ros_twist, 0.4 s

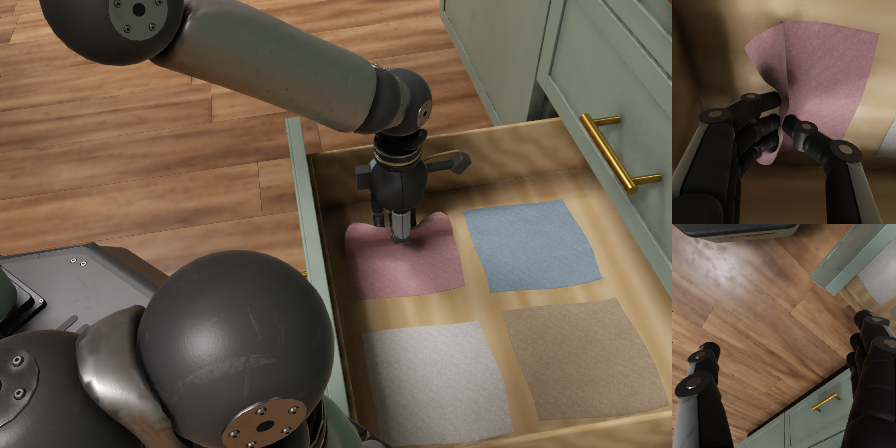R 403 79 413, 0 0 -100, 0 100 0, 126, tips 0 -75 145, 23 74 147, 0 74 147, -23 74 147. L 194 514 177, -3 4 -100, 67 -74 -5, 0, tips 0 6 143, 23 -12 146, 0 -10 145, -23 -11 146. Camera 526 5 863, -44 51 -74, 80 60 -7

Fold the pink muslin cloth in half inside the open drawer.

right_twist: {linear: {x: 0.000, y: 0.000, z: 0.000}, angular: {x: 0.00, y: 0.00, z: 0.00}}
right_gripper: {position: 0.126}
right_thumb: {thumb_x: 0.000, thumb_y: 0.000, thumb_z: 0.000}
right_index: {index_x: 0.000, index_y: 0.000, index_z: 0.000}
right_middle: {middle_x: 0.000, middle_y: 0.000, middle_z: 0.000}
right_ring: {ring_x: 0.000, ring_y: 0.000, ring_z: 0.000}
left_twist: {linear: {x: 0.052, y: -0.055, z: -0.023}, angular: {x: 0.03, y: 0.02, z: 0.07}}
left_gripper: {position: 0.000}
left_thumb: {thumb_x: 0.000, thumb_y: 0.000, thumb_z: 0.000}
left_index: {index_x: 0.000, index_y: 0.000, index_z: 0.000}
left_middle: {middle_x: 0.000, middle_y: 0.000, middle_z: 0.000}
left_ring: {ring_x: 0.000, ring_y: 0.000, ring_z: 0.000}
